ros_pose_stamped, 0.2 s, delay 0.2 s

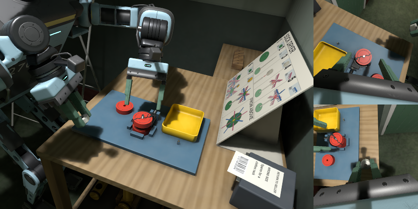R 479 -186 961, 43 13 -89, 26 -97 -1, 26. L 567 -31 940, 15 -53 -84, -96 -29 1, 81. Camera 774 -502 1317, -27 76 -59, 91 40 10
right_pose: {position: {x: 0.4793, y: -0.1861, z: 0.9612}, orientation: {x: -0.965, y: -0.126, z: -0.228, w: 0.036}}
right_gripper: {position: 0.0256}
left_pose: {position: {x: 0.5669, y: -0.0311, z: 0.9399}, orientation: {x: 0.769, y: -0.572, z: 0.228, w: 0.175}}
left_gripper: {position: 0.0813}

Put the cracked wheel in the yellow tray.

right_pose: {position: {x: 0.4792, y: -0.1857, z: 0.9615}, orientation: {x: -0.965, y: -0.127, z: -0.228, w: 0.036}}
right_gripper: {position: 0.0000}
left_pose: {position: {x: 0.5706, y: -0.0372, z: 0.9326}, orientation: {x: 0.768, y: -0.583, z: 0.210, w: 0.163}}
